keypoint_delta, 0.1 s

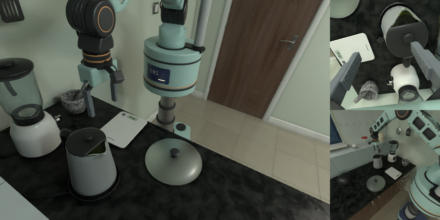R -150 325 442, -1 100 0, -50 0 -87, 80. Camera 662, 5 60 80, 100 -8 0

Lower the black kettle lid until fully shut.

R498499500501501500500501501
